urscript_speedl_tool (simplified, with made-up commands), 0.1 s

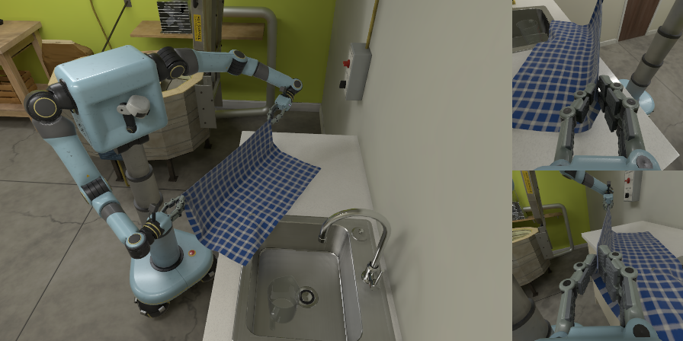R -285 943 867, 47 0 88, 88 4 -47, 2. L 63 946 1373, -52 38 -77, -83 -3 55, 2. Camera 2031, -1 68 74, 100 1 0

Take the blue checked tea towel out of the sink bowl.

right: speedl(in_tool([0.005, 0.103, -0.018, -0.16, -0.27, 0.00]), a=5)
right: rq_move(254)
left: speedl(in_tool([0.003, -0.072, 0.006, 0.00, -0.18, -0.01]), a=5)
left: rq_move(255)
